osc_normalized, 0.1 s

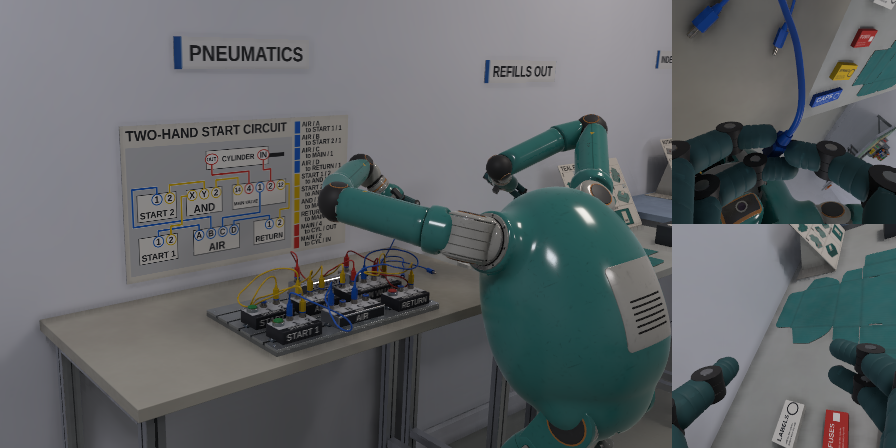R 456 -390 1076, 46 -78 -42, -87 -32 -36, 70, tips 0 -44 144, 12 43 146, -12 43 145. L 470 -16 1007, -41 -56 -72, 19 -82 54, 0, tips 0 9 129, 12 -13 131, -12 3 128. Base. Camera -902 1429 1489, 75 -62 -24, -64 -77 2

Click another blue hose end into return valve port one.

[0.000, 0.000, 0.000, 0.000, 0.000, 0.000, -0.10, 0.000, 0.000, 0.000, 0.000, 0.000, 0.000, 0.000, 0.000, 0.000, -0.059, 0.079, 0.042, -0.112, -0.114, -0.108, 1.00, 0.000, -0.006, -0.013, 0.000, 0.012, -0.006, 0.000, 0.014, -0.007, 0.000, 0.000, 0.000]
